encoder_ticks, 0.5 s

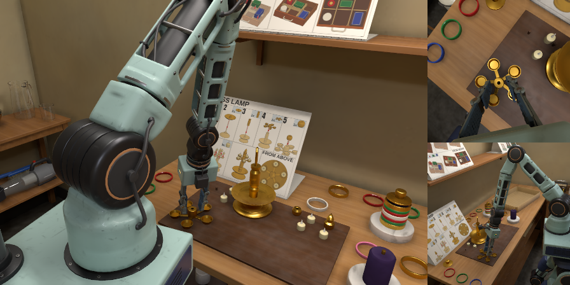R joints 19 43 20 129 42 -3 93, 451 49 50, 22 19 -96, 64 -77 0, 41. Torso joints 409. Base. Camera -314 -284 624, 86 31 -41, 35 -94 2
2265,2533,2280,3515,2531,2018,3102,41,409,0,0,2048

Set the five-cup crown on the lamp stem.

2278,2548,2287,3509,2522,2016,3095,16,409,0,0,2048
